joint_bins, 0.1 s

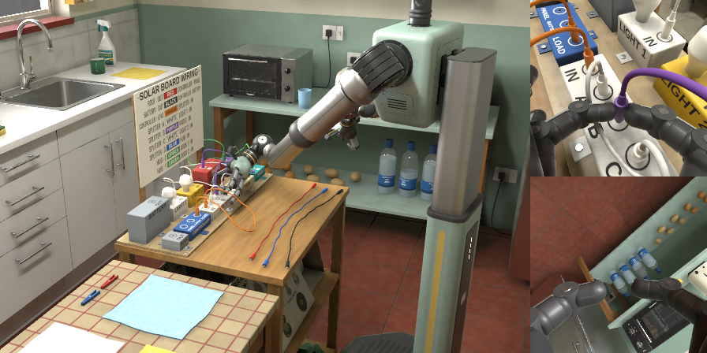R joints 6 44 -42 126 -4 -113 71, 414 -317 137, 27 -58 -77, 85 -23 47, 20, tips 0 -20 129, 23 103 129, 0 18 130, -23 99 132. L joints 46 -4 -86 31 66 -97 153, 635 219 80, 27 83 -49, 95 -32 -2, 5, tips 0 14 129, 23 -77 146, 0 -9 131, -23 -77 146. Torso joints 852. Base. Camera -600 1836 947, 50 -78 -37, -84 -54 1

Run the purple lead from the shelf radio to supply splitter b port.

128 128 128 128 128 128 128 40 128 128 128 128 128 128 128 128 128 128 128 128 126 127 133 125 127 133 129 0 128 128 128 128 128 128 128 128 128 128 128 128 128 128 128 128
